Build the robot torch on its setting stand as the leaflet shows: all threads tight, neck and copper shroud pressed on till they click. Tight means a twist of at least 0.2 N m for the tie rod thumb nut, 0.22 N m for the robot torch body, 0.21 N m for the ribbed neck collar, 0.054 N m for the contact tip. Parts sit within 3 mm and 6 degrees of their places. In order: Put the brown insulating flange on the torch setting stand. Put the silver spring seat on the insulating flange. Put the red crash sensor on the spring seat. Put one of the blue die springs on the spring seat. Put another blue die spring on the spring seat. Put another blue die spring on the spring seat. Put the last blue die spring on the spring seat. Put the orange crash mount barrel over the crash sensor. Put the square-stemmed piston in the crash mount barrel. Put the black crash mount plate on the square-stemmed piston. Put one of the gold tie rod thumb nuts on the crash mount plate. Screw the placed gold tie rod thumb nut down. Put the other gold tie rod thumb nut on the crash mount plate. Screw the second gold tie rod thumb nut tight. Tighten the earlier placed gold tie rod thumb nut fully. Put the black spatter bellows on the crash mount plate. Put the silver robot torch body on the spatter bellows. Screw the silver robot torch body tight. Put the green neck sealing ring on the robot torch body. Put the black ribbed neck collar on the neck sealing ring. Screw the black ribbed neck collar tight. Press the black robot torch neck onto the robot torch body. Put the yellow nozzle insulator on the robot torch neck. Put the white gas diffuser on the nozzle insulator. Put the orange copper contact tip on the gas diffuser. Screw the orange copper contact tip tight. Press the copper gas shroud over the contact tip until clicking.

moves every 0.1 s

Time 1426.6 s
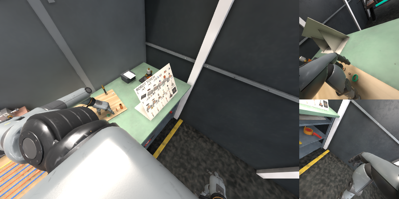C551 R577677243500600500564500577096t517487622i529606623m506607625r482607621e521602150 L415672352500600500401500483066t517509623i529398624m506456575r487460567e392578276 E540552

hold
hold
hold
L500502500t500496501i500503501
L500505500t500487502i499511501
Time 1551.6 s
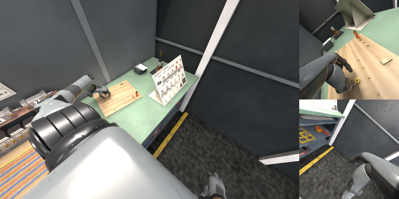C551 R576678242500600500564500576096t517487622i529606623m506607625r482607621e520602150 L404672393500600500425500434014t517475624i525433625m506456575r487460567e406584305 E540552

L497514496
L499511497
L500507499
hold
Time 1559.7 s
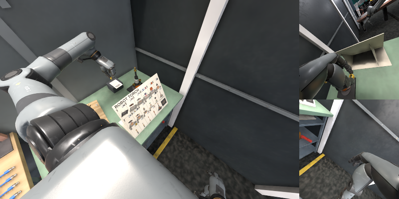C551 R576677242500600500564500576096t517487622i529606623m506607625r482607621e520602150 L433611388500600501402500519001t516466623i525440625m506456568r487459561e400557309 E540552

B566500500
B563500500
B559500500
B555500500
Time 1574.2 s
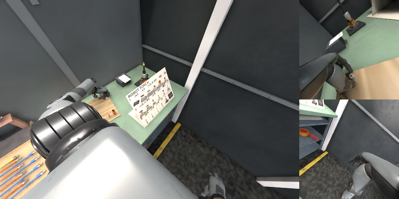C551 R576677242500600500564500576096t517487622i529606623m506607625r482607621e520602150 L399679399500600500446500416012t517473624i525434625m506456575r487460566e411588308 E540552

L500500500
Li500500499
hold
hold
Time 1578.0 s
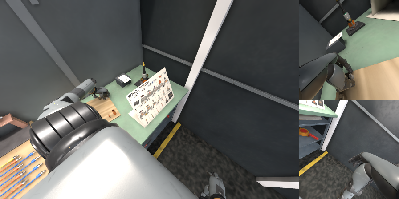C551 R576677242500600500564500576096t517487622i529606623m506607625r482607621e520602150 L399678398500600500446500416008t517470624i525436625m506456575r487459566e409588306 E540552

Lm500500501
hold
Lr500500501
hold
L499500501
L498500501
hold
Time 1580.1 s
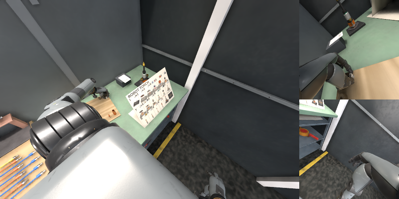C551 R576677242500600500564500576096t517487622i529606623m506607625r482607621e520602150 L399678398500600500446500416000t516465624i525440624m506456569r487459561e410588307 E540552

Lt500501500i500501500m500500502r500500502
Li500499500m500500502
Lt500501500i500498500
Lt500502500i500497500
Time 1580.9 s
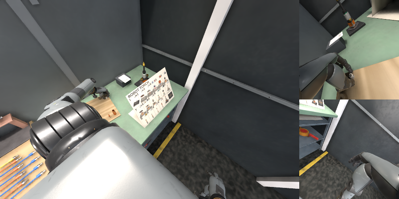C551 R576677242500600500564500576096t517487622i529606623m506607625r482607621e520602150 L399678398500600500446500416007t516470624i525436625m506456572r487459564e410588307 E540552

hold
Lm500500502
hold
hold
L499500501i500499500
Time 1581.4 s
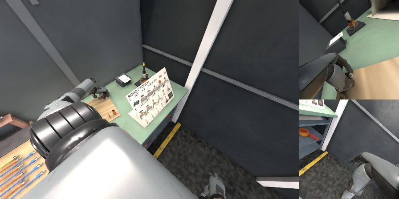C551 R576677242500600500564500576096t517487622i529606623m506607625r482607621e520602150 L399678399500600500446500416007t516471624i525437625m506456575r487459566e410588307 E540552

L498500501
L499500501
hold
hold
Lt501497500i500502500
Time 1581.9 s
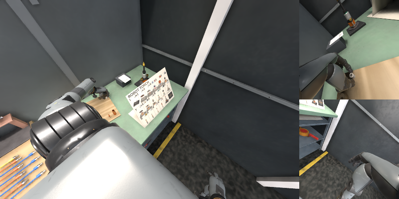C551 R576677242500600500564500576096t517487622i529606623m506607625r482607621e520602150 L398678399500600500446500416008t516470624i525436625m506456575r487459566e411588308 E540552

Lt501495500i500504500
Li500504500
Lt500495500i500504500
Lt500499500i500501500
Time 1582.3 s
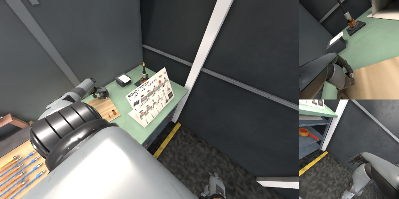C551 R576677242500600500564500576096t517487622i529606623m506607625r482607621e520602150 L398678399500600500446500416002t517466624i525440625m506456575r487459566e411588308 E540552

Lt501496499i500504499m500500499r500500499
Lm500500497r500500497
Lt501494498i500506498
Lm500500497r500500497
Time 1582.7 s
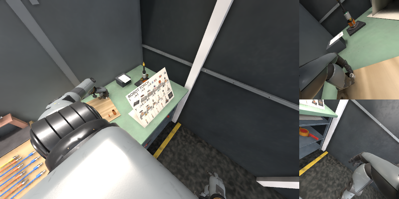C551 R576677242500600500564500576096t517487622i529606623m506607625r482607621e520602150 L398678399500600500446500416000t517465623i525440625m506456572r487459563e411588308 E540552

Lt500495499m500500497r500500497
Lm500500497
Lt501496499i500504499m500500497r500499498
L500497500m500500499r500499500
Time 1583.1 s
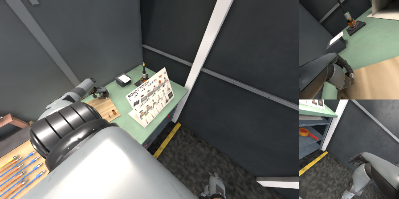C551 R576677242500600500564500576096t517487622i529606623m506607625r482607621e520602150 L398678399500600500446500416000t516465624i525440625m506456568r487459560e411588308 E540552

L500495500
L500493500
L501492500
hold
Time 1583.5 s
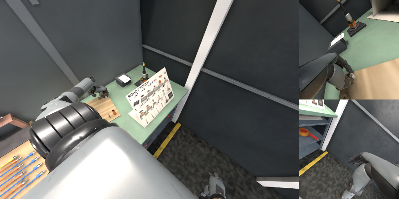C551 R576677242500600500564500576096t517487622i529606623m506607625r482607621e520602150 L398675399500600500446500416000t516465623i525440625m506456568r487458561e408587306 E540552

hold
hold
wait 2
L500503500
L500506500
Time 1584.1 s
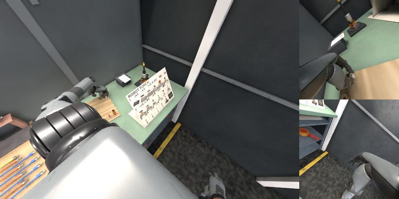C551 R576677242500600500564500576096t517487622i529606623m506607625r482607621e520602150 L398676399500600500446500416000t516465623i525440625m506456568r487458561e409587306 E540552

L500507500
L500505500
L500503500
hold
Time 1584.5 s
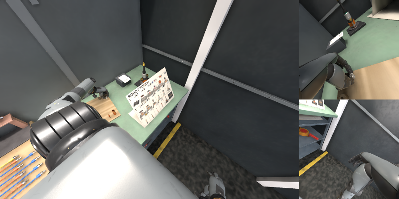C551 R576677242500600500564500576096t517487622i529606623m506607625r482607621e520602150 L398678399500600500446500416000t516465623i525440625m506456568r487458561e411588308 E540552

hold
hold
Lt501498499i500503499
Lt500499500i500501500
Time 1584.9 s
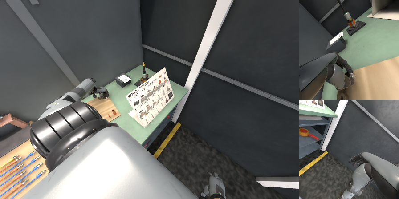C551 R576677242500600500564500576096t517487622i529606623m506607625r482607621e520602150 L398678399500600500446500416001t516465623i525440625m506456568r487458561e411588308 E540552

Lt500501500i500499500
Lt500502500i500498500
Lt500502500i500497500
Lt500503500i500497500
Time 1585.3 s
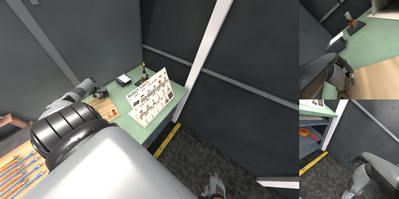C551 R576677242500600500564500576096t517487622i529606623m506607625r482607621e520602150 L398678399500600500446500416004t516467623i525438625m506456568r487458561e411588308 E540552

Lt500503500i500498500m500500502r500501502
Lt501503500m500500504r500501503
Lm500500505r500501504
hold
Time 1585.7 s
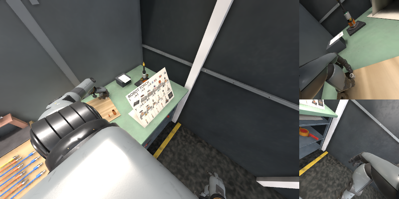C551 R576677242500600500564500576096t517487622i529606623m506607625r482607621e520602150 L398678399500600500446500416008t517471624i525436625m506456572r487459564e411588308 E540552

Lm500500502r500500502
Lm500500501
Lm500500501r500500501
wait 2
L501500499
L502500499
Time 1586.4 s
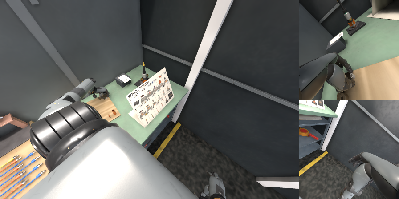C551 R576677242500600500564500576096t517487622i529606623m506607625r482607621e520602150 L398678399500600500446500416008t517471623i525436625m506456575r487460566e410588307 E540552

L501500499
hold
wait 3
Lt500495500i500505500
hold
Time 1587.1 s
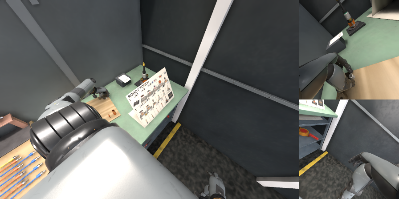C551 R576677242500600500564500576096t517487622i529606623m506607625r482607621e520602150 L399678399500600500446500416007t517470624i525437625m506456575r487460566e410588307 E540552

Li500506500
Lt500496500i500506500
Li500504498
Lt501496499i500504498m500500497r500500497
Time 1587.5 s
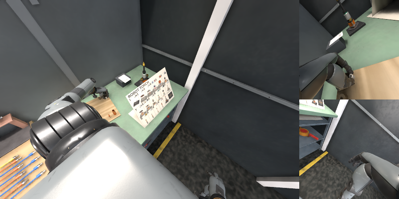C551 R576677242500600500564500576096t517487622i529606623m506607625r482607621e520602150 L399678399500600500446500416002t516467624i524442626m506456575r487460566e410588307 E540552

Lt501492498i499507498
Lm500500497r500500497
Lm500500497r500500497
hold
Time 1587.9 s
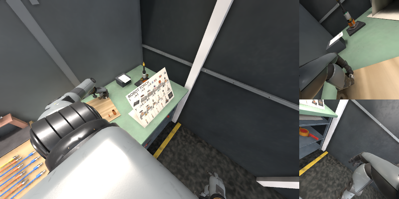C551 R576677242500600500564500576096t517487622i529606623m506607625r482607621e520602150 L399678399500600500446500416000t516466624i524442626m506456571r487460563e410588307 E540552

hold
L500498500t502495499m500500499r500499499
L500495500
L500493500i499506498
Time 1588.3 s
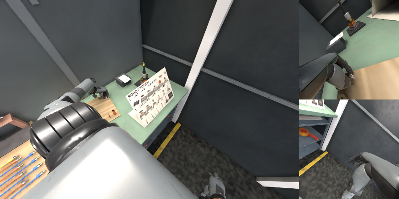C551 R576677242500600500564500576096t517487622i529606623m506607625r482607621e520602150 L399677399500600500446500416001t516467624i524442626m506456569r487459561e409588306 E540552

L500493499
hold
L500498500
hold
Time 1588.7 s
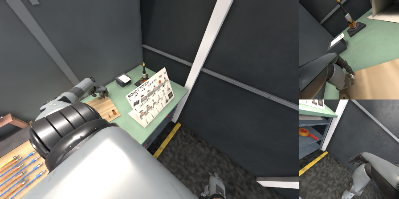C551 R576677242500600500564500576096t517487622i529606623m506607625r482607621e520602150 L399675399500600500446500416001t516467624i524442626m506456569r487459561e408587305 E540552

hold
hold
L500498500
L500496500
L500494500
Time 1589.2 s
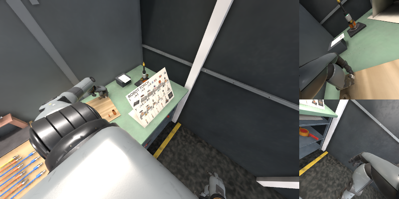C551 R576677242500600500564500576096t517487622i529606623m506607625r482607621e520602150 L399675399500600500446500416001t516467624i524442626m506456569r487459561e407586305 E540552

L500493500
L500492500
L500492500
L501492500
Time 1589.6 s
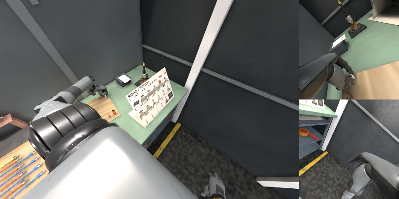C551 R576677242500600500564500576096t517487622i529606623m506607625r482607621e520602150 L399671399500600500446500416001t516467624i524442626m506456569r487459561e405584303 E540552

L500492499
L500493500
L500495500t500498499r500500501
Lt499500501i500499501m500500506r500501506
